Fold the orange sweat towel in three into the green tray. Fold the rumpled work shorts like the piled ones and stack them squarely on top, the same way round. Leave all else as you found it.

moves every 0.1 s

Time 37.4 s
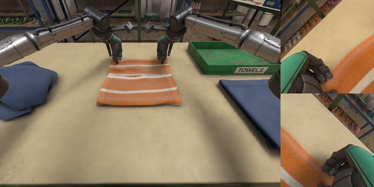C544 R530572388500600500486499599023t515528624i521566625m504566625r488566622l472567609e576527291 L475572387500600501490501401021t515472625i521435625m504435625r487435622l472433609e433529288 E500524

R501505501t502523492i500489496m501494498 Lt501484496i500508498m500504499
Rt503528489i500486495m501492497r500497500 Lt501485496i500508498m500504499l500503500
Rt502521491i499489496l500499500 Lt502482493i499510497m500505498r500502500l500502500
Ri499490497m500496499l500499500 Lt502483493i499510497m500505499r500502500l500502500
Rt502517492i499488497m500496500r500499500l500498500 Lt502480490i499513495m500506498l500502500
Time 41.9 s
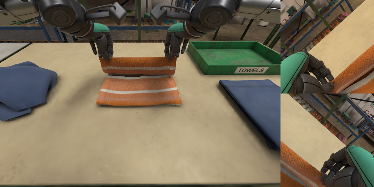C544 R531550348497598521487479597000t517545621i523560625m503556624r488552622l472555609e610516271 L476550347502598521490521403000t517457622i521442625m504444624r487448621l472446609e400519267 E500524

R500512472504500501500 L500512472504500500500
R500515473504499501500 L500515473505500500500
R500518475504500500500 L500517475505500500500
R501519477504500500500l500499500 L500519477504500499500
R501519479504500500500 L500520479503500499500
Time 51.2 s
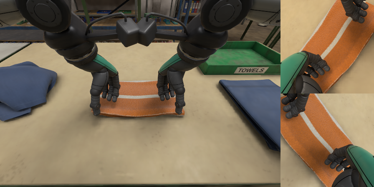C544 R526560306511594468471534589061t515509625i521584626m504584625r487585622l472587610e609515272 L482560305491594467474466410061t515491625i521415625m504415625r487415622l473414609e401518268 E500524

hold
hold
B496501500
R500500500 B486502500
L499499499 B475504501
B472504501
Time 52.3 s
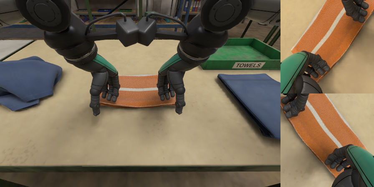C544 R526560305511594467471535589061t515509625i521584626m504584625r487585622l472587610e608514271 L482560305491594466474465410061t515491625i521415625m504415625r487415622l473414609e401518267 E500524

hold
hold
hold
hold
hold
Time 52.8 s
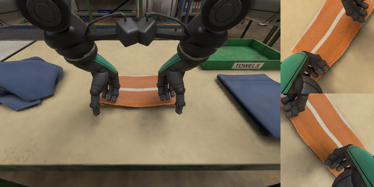C544 R526560306511594467471534589061t515509625i521584626m504584625r487585622l472587610e609515272 L482560305491594467474465410061t515491625i521415625m504415625r487415622l473414609e401518268 E500524

hold
R502499501502501500500t500501500i500499500 L499499501502499500500t501499500i500501500m500501500
R504500503503501501500m500499500r500499500l500499500 L497500503503499499500t501494500i500504500m500502500r500501500l500501500
R508500505506503502500t500505500i500498500m500498500 L495500505506498498500t500499500i500501500m500501500
R510499506508504502500t500502500r500498500 L494500506509496498500t500493500i500504500m500503500r500502500l500501500
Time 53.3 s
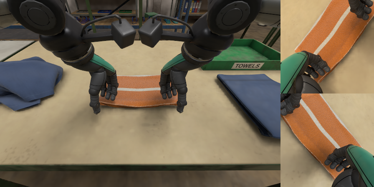C544 R528560307508596473473529592057t515511625i521583626m504583625r487584622l472586610e611515270 L481560307493596472475471407056t515488625i521418625m504417626r487416622l473415609e400518266 E500524

R511499508511504502500t500505500i500498500m500498500l500499499 L493499508511495498500t500501500i499500500m500501500
R511499509512505503500t500510499i500494499m500496499r500498500l500498500 L494499509511495498500r500502500l500501500
R510500509512505503500t500501500i500499500m500499500 L494500510512495497500t500502500i499500500m500501500
R509500509511505503500i500499500r500498500l500498500 L495500510512495497500i500501500r500502500l500502500
R506500510512505503500i500501500m500500501 L496500509512495497500t500494500i501503500m500502500
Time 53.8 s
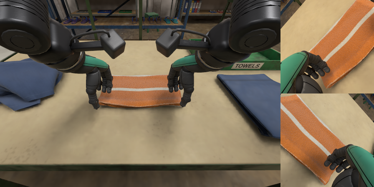C544 R533560313502600491480509598051t515515625i521580625m504581625r487582622l472583609e617518264 L478560312498600492483491402054t515488625i520419625m504419626r487418622l473417609e395520262 E500524

R504501510512505502500m500499500 L498501509512495498500t500499500i501501500
R502506511512504502500m500499500 L499506511512496498500t500494499i500503500m500502499
R501512511512503502500 L499511512512497498500t500502500i500499500m500500499
R500518508511503502500 L500517509511498498500t500502500i500499500
R500520504509502501500e503506498 L500520504509498498500m500499500
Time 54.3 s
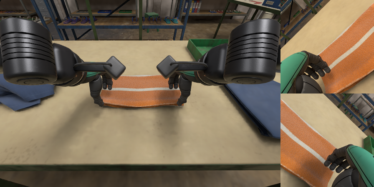C544 R533565319498599512486488598052t515514625i521580625m504580625r487581622l472583609e619521262 L478565318501599512489512401051t515486625i521420625m504420625r487419622l473417609e393524260 E500524

R500519501506501501500e501506499 L500519500506499499500
R500514500 L500515499
R500509499501500500500 L500508500502500500500
Le499499499
L500500499500500500500
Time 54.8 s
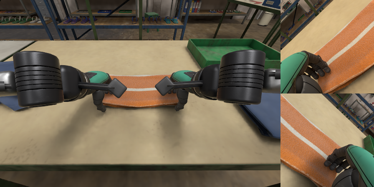C544 R533570319498599516487484598052t515514625i521580625m504580625r487581622l472583609e620523262 L477570318502599517490517402052t515486625i521420625m504420625r487419622l473417609e392527259 E500524

hold
hold
L500500500
R500501500 L500502500
R500502500 L500503500
R500504500 L500503501
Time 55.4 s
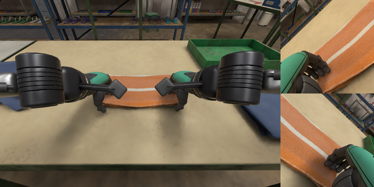C544 R533571319498599516487484598052t515514625i521580625m504580625r487581622l472583609e620524262 L478571318502599516490516402052t515486625i521420625m504420625r487419622l473417609e392527260 E500524

R500504501 L500503501
R500504501 L500503501m500500501
L500504500
R500503500
hold
Rm501501500 L500504501t500501500
hold
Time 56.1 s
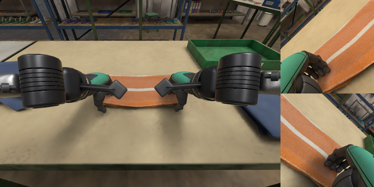C544 R533571319498599516487484598051t515514624i521580625m504580625r487581622l472583609e620524263 L477572318502599516490516402051t515486624i521419625m504420626r487419622l473417609e392527260 E500524

Lt500501500i500501500
Rt500499500
Rt500502500i500498500m500497500r500497500l500498500 Lt500498500i500503500m500502500r500503500l500502500
Rt500506500i500497500m500498500r500494500l500494500 Lt500494500r500506500l500506500
Rt501515498i500492499m500496499l500495500 L500503500t501486498i500507499m500504499r500506500
Rt502524496i500488499m500494499r500496500l500496500 Lt502477496i500511498m500506498l500504500
Rt501517497m500494499r500496500l500496500 Lt501484497i500510499m500506499r500504500l500504500
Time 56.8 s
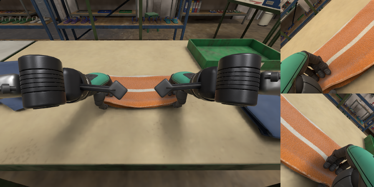C544 R533571319498599516486484598028t516531622i521572625m504576624r487575622l472577609e620524262 L478572318502599516490516402028t516470622i521428624m504425624r487425622l473423609e392527260 E500524

R500502500t500507499m500495500r500494500l500495500 Lt499508502i500499501m500501501r500499500l500499500
Rt499498501m500495500r500493500l500494500 L500502500i500495502
Rt499495502r500494500l500494500 L500503500t499514502i500494501
R500503500t499495501r500495500 Lm500499501
Rt499496501i500499501m500499501l500497500 Lm500499501
R501504500t500497501i500500501 Lt500505501
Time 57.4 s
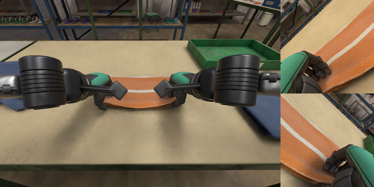C544 R533572320498599516486483598025t515530623i521568625m504570624r487566622l472568609e620524263 L478572319502599516490517402039t515479624i521424626m504425625r487424622l473422609e392527260 E500524

Rt500497501 Lt500506501
Rr500498500l500499500 Lt500502501i500502500m500502500r500502500l500502500
Rt500497500i500501500r500501500l500501500 L500504500t500497500i500503500r500506500l500506500
Rt500495500i500503500m500502500r500505500l500505500 Lt501488498i500507499m500504499
Rt500494500i500505500r500507500l500508500 Lt501483496i500509498m500505498r500505500l500504500
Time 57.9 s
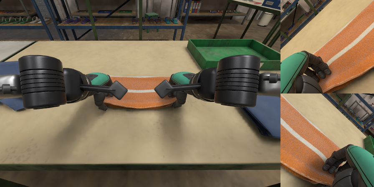C544 R533572320498599517486483598029t515526624i521568625m504571625r487567622l472569609e620524263 L478572319502599516490516402035t515476624i521427625m504426625r487429622l473427609e392527260 E500524

Rm499503501r500507500 L500503500t501487497m500505499r500503500l500503500
R500503500t500495501i500504501 Lt500497500i500504500r500503500l500503500
Rt500498501i500500501m500499501r500500499l500499500 Li500503500r500503500l500503500
Rt500505500i500498500m500499500r500494500l500495500 L500503500t500499500i500503500m500503500r500503500
Rt501513497i500494498m500497499l501494500 L500504500t499500500r500503500l500502500
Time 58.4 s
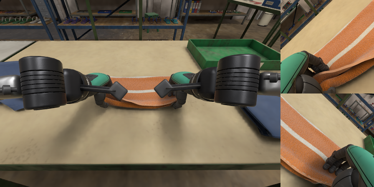C544 R533572320498599516486483598033t515524624i521571626m504572625r487572621l472573609e620524263 L478572319502599517490517402022t516468623i521432625m504430624r487433622l472431609e392527260 E500524

Rt501517496i500491498m500495499r500495500 Lt500502500i500501500l500502500
Rt501515496i500492498r500497500l500497500 Lt500501500i500501500
Rt501516494i500489497m500494499r500497500 Lt500494499i500504499m500504500
R501504499t502516494i499488497m500493499r500497500l500498500 Lt501486496i500508498m500505499
Rt502516494i499488497m500493499r500497500l500498500 Lt502477491i499513496m500508498
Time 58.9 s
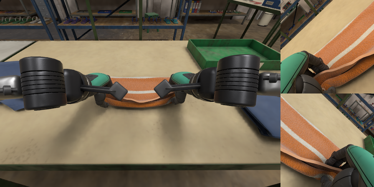C544 R533572320498599517486483598008t517542620i521564624m504567624r487565622l472568609e620524263 L478572319502599517490517402017t516465622i521434624m504431624r487435622l472433609e392527260 E500524

R501504500t502515494i499488497m500493499r500498500l500497500 Lt502477491i499514497m500509498r500502500l500502500
Rt502516493i500486496m500493498r500497500l500497500 Li499512497m500508499r500502500
Rt502517492i500485496m501492498r500497500l500497500 Li500513497m501507499r500502500l500503500
R501504500r500497500l500497500 Lt501484492i500514495m501508498r500503500l500503500
Rt502518491i499485495m500493498r500497500 Lt501483492i500515495m501509498r500503500l500503500
Rt502519491i499484495m500492498l500498500 Lm500508498
Rr500498500 Lm500508498r500502500l500502500
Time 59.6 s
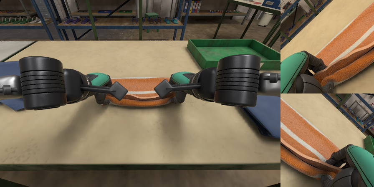C544 R533571320498599517486483598005t517543621i521562625m504563624r487560622l472561609e620524263 L478572319502599517490517402004t518457620i521438624m504437624r487440621l472439609e392527260 E500524

R501504500r500498499l500498500 Lt501482491i499515495
Rt502520490i499483494m500492497r500497499 L500504500m500509497
R501504500 Li499516495
Lt501481491r500501500l500501500
L499504499r500502500
Rt502521490 Lt501480491
R501503500 Li499516494m500509497
Rl500499500 Ll501501500
Rm501492497 Li499517494
R501504500 L499504500
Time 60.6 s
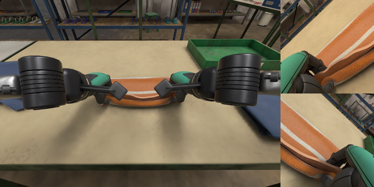C544 R533571320498599517486483598004t517543621i521562625m504562624r487558621l472559609e620524263 L478572319502599517490517402004t517457621i520438625m503438625r487442622l473441609e392527260 E500524

Lm501510497r500501500
R501502500 L499502500t502480490
R501499501r500499500 L499500500r500502500l500501500
R501495502 L499495501
R501490503500500500500 L499490503t502479490i500518494
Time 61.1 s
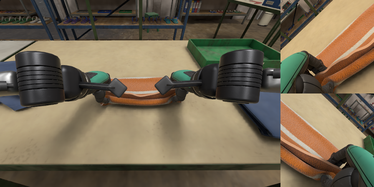C544 R533570320498599516486484598004t517543621i521562625m505561624r487558622l472559609e620524262 L478570319502599516490516402003t517457621i520438625m504439625r487444622l473442609e392527260 E500524

R501484504 L499484504500500500500
R501479505501500500500t502521490i499482494 L500480505
R501476508r500499500 L500475508501500500500t501478489m500510496r500501500l500501500
R501473511501500500500m500492498 L500472511i499518493
R500471514501500500500t502522489m500491497r500498500l500499500 L500471514502500500500r500501500
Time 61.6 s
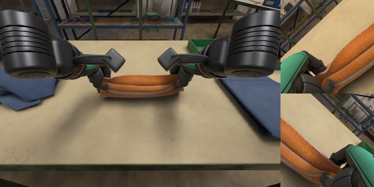C544 R533558324498598517486482598004t517543621i522562626m505561625r487557622l472559609e619521262 L477558323502599517490517402002t517457621i520439625m503440625r487445622l473443609e393523260 E500524

R500470517502500500500i498481493e495488503 L500470517502500500500l500501500e505489504
R500470520e494487504 L500471520502500500500e506489505
R500472523502500500500l501499500e493489505 L500471523502500500500e506488505
R500473524503499501500 L500473524502500500500
R500474524503499501500 L500474524503501499500
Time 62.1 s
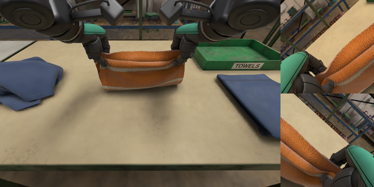C544 R533544335497598521486479597003t517543621i521562626m505561625r487556622l473557609e616516265 L477544334502598520489520403002t517457621i520439625m503440625r487445622l473444609e397518263 E500524

R500474524503500501500 L500475524503501499500
R500475525503500500500 L500475525504500500500i500519493
R500476526504500500500 L500475527504500500500
R501477527504500500500 L501477528504500499500
R501479528504500501500e489492508 L500479528503500499500r500501500e510493509
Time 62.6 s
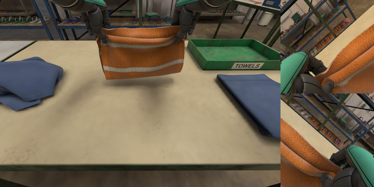C544 R533532348496597526485474596003t517543621i521562626m505561625r487556622l473557609e611513269 L477532347503597526489526404002t517457621i520439626m503440625r487445622l473444609e402515267 E500524

R500481529504499501500 L500481529504500499500m501510496e511492508
R500482530504500500500 L500482529504501500500
R500484530504500500500 L500485530504501500500t502478489
R500485531504500501500 L500485531504500499500
R500487531504500501500 L500487532504500499500
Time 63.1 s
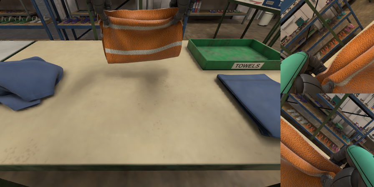C544 R533524363495595531485469594003t517543621i521562626m505561625r487556622l473557609e604510274 L477524363504595531488531406002t517457621i520439626m503440626r487446622l473444609e408512272 E500524

R500488532504500501500e483496511 L501487532504500499500
R500489532504500500500e483497510 L500488532504500500500
R500490530504500500500e483498510 L500490530504500500500
R500494527503500500500t502522489e485500508 L500493527503500499500
R500494524503499501500 L500494524503500499500t502478489
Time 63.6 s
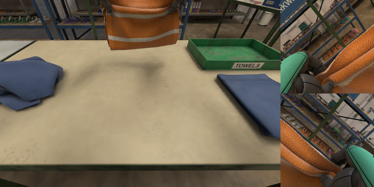C544 R532519379494593536485464592003t517544621i521562626m505561625r487556622l473557609e595509279 L476519378505593535488536407002t517456621i520438626m503440626r487446622l473444609e417512277 E500524

R500495519 L500495519
R501496514502500500500m500491496 L500497514502500500500
R501497511 L500497510
R500498507 L500498507
R500499503501500500500 L501498503501500500500
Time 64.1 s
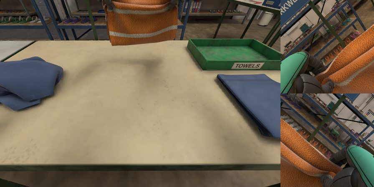C544 R532518385494593537484462591003t517544621i521562626m504561625r487556622l473557609e590509282 L476518384505593537488537408002t517456621i520438626m503440626r487446622l473444609e422512280 E500524

L500499500
L499499499501500500500
hold
hold
hold
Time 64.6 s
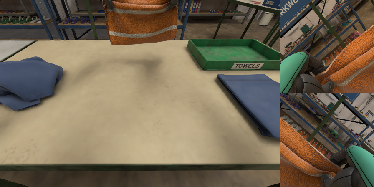C544 R532518385494592538484462591003t517544621i521562626m504561625r487556622l473557609e590509282 L476518384505592538488538408002t517456621i520438626m503440626r487446622l473444609e422512280 E500524

hold
L501499499
hold
L500499499
hold
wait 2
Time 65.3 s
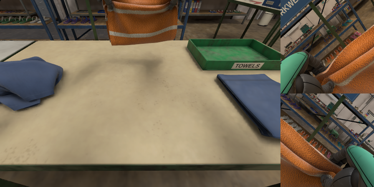C544 R532518385494592538484462591003t517544621i521562626m504561625r487556622l473557609e590509282 L476518384505592538488538408002t517456621i520438626m503440626r487446622l473444609e422512280 E500524

hold
hold
hold
hold
hold
B500499500
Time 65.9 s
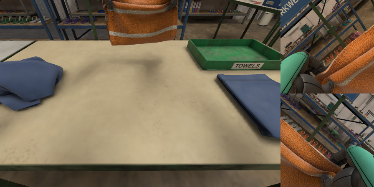C544 R532518385494592538484462591003t517544621i521562626m504561625r487556622l473557609e590509282 L476518384505592538488538408002t517456621i520438626m503440626r487446622l473444609e422512280 E500524

B501493500
B502483500
R502500499 B503472500
B504462500
B505454500
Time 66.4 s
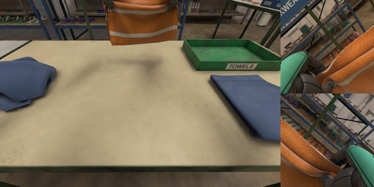C544 R532518385494592538484462591003t517544621i521562626m504561625r487556622l473557609e591509282 L476518384505592538488538408002t517456621i520438626m503440626r487446622l473444609e422512280 E500524

B506446500
B506439500
B507433500
B507429500
B508427499
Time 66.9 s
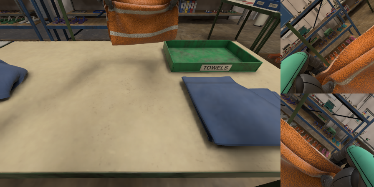C544 R532518385494592538484462591003t517544621i521562626m504561625r487556622l473557609e590509282 L476518384505592538488538408002t517456621i520438626m503440626r487446622l473444609e422512280 E500524

B508426499
B508427500
B508429500
B507433500
B507437499
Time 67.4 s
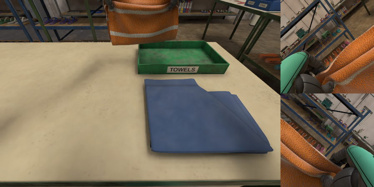C544 R532518385494592538485462591003t517544621i521562626m504561625r487556622l473557609e593509282 L476518384505592538488538408002t517456621i520438626m503440626r487446622l473444609e425512281 E500524

B506444500
B505451500
B504460500
B503469500
B502480500
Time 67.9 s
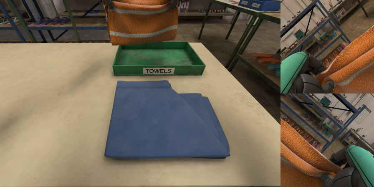C544 R532518385494592538485462591003t517544621i521562626m504561625r487556622l473557609e590510282 L476518384504592538488538408002t517456621i520438626m503440626r487446622l473444609e421512280 E500524

B501490500
hold
hold
hold
hold
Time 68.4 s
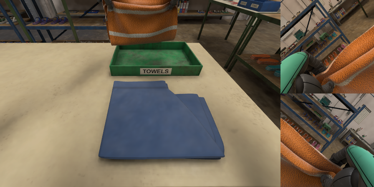C544 R532518385494592538484462591003t517544621i521562626m504561625r487556622l473557609e591509282 L476518384505592538488538408002t517456621i520438626m503440626r487446622l473444609e422512280 E500524

hold
hold
hold
hold
R501499501 L501499501
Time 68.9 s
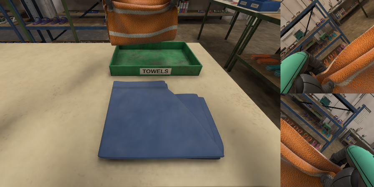C544 R532518385494592538484462591003t517544621i521562626m504561625r487556622l473557609e590509282 L476518384505592538488538408002t517456621i520438626m503440626r487446622l473444609e422512280 E500524

R503500503 L503500503
R504501505501500500500 L505500505501500500500
R506501507502500500500 L505501506502500500500
R507501509502500500500 L507501508
R509502510502500501500 L509502510502500499500
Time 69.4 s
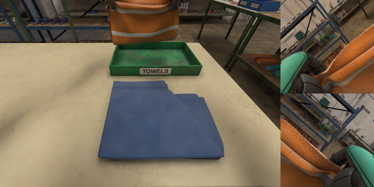C544 R535518388494592539484460590003t517544621i521562626m504561625r487556622l473557609e590510282 L478518387505592539488540409002t517456621i520438626m503440626r487446622l473444609e425512282 E500524

R510504512502500501500r500499500 L510503512503500499500t502478489
R511505514503500501500 L511505514503500500500
R511506515504500500500 L512507516503500500500
R512508516504500500500 L512508516504500499500l500501500
R513509517504500501500 L512509516504500499500
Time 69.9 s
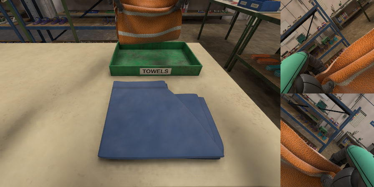C544 R540521396493590544485456588003t517544621i521563626m504561625r487555622l473557609e589514283 L484521395506590543488544411002t517456621i520438626m503440626r487446622l473444609e432514285 E500524

R511510517503500501500t502522489 L511510516504500499500
R510511516503500500500 L511511517504500500500
R510512516503500500500 L510511517503500500500
R510514517i499480492 L510514517502500500500
R510516517502500501500 L510515517502500499500
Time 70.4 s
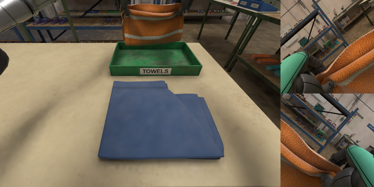C544 R545527405492588547485452586003t517544621i521563626m504561625r487555622l473557609e586518286 L489527403506588548488548413002t517456621i520438626m503440626r487446622l473445609e442518288 E500524

R508518515 L509518515
R507519511 L506519511
R503521504e501506502 L504520504
R502522498 L501521498
R500520492499501499500 L500521492499500500500e484505500
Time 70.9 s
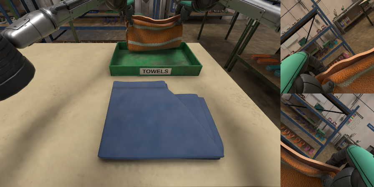C544 R548538409491587548485451586003t516544621i520563626m504561625r487555622l473557609e585523287 L492538408506587549488549414002t517456621i520438626m503440626r487446622l473445609e447523289 E500524

R500519488498500499500 L499520488498500500500
R500516484497500500500 L499516484498499501500
R500515481497500500500 L499514481497499501500
R500512478497501500500 L500512478497499500500
R500512477497501499500 L500512478497500500500
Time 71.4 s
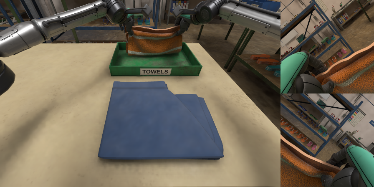C544 R548546401492589545486455588003t516544621i520563626m504561625r487555622l473557609e595525283 L492546400505589545489546412002t517456621i520438626m503440626r487446622l473445609e437525288 E500524

R500513479497501500500 L500513479497500500500t502478489
R499515482497500500500 L500515481496500501500
R500517483496500499500 L499517483495499501500
R500517484496500499500 L500518484496499501500r500501500
R500517484496501499500e509500495 L500517485496499500500e491501497
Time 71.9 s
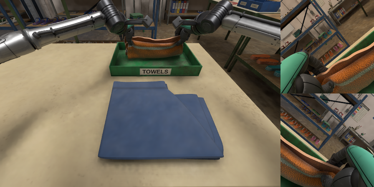C544 R548554392494592540486460590003t516544621i520563626m504561625r487555622l473557609e602527280 L492554391504592540489540409002t517456621i520438626m503440626r487446622l473445609e429527286 E500524

R500517485496501500500 L500517485496499500500i500520492
R500516487495501500500 L499515487495500501500
R500515489495500500500 L500515488495500501500
R500513490496500499500 L500513490496500501500
R500512491497500499500 L500512491497499500500
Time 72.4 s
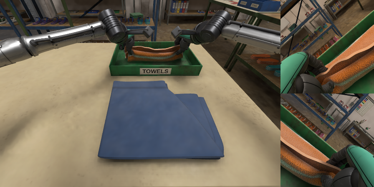C544 R548562385495594533487466593003t516544621i520562626m504561625r487555622l473557609e605528278 L492562384503594533490533406002t517456621i520438626m503440626r487447622l473445609e426528285 E500524

R500509493497500499500 L500510493497499500500
R500508494497500500500 L500508494497500500500
R500505496 L500505496
R500504497499501500500 L500504497499500500500
hold
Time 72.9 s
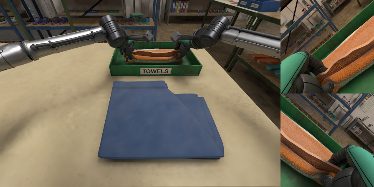C544 R548566383496595530487470594003t516543621i520562626m504561625r487555622l473557609e606529277 L492566381503595530490530405002t517456621i520438626m503440626r487447622l473445609e426529285 E500524

hold
hold
hold
R500501498498500500500 L500500498498500501500
R500503497497499500500 L500502497497500501500
R500503496496499499500 L501503496496500501500
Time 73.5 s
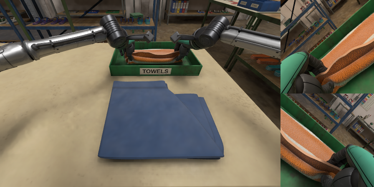C544 R548567382496596527486473595003t516543622i520562626m504561625r487555622l473557609e605529277 L492567381502596527490527404002t517457622i520438626m503440626r487447622l473445609e426529285 E500524

R501503497497500499500 L500503496
R500502498 L500502498498500500500
R500501499499500500500
R500500499
hold
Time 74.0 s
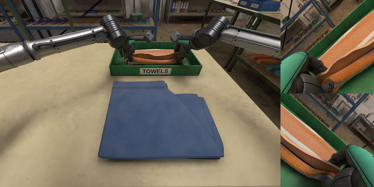C544 R548568381496597524486475596003t516543622i520562626m504561625r487555622l473557609e605529278 L492568380502597525490525404002t517457622i520439626m503440626r487447622l473445609e426529285 E500524

hold
L500499499499499500500
R501500500499500500500t502521490i500481493m500492497 Lt501480490i500518493
R501500500498500500500t501515494i500485495m500493498r500501500l500501500 L500499500498500500500t500486494i501514495m501507497r500498500l500498500
R500500500498501500500t499500500i500494498m500498499r500505500l499505500 Lt499500500i501506498m501502499r500494500l500494500
R500499500498501500500t498489502i500500499m500502500r500508500l500506500 L500500500498500500500t498511503i501499500m501497500r500492499
